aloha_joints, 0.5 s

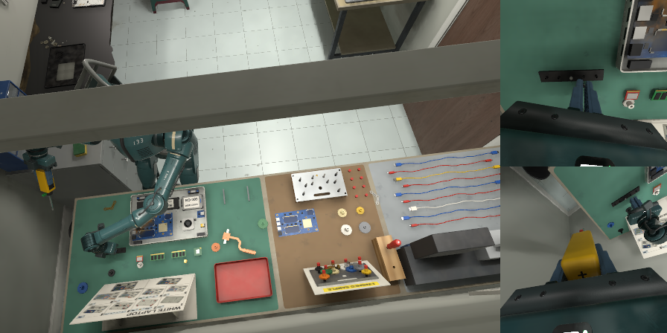R joints 116 76 -67 139 97 -105 70, 336 -289 350, 58 -8 -81, 14 99 0, 42. L joints 80 -7 -88 47 -100 86 -124, 541 -58 48, 0 1 -100, -3 100 1, 5. Torso joints 382. Base. Camera 650 662 1529, -39 -10 -92, -16 99 -3
[1.392, -0.119, -1.535, 0.829, -1.746, 1.496, -2.164, 0.05, 2.030, 1.331, -1.169, 2.429, 1.697, -1.832, 1.214, 0.38, 0.382, 0.000, 0.000, 0.000]

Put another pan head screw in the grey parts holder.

[1.383, -0.112, -1.540, 0.846, -1.752, 1.488, -2.153, 0.04, 2.031, 1.330, -1.168, 2.429, 1.699, -1.834, 1.215, 0.29, 0.382, 0.000, 0.000, 0.000]
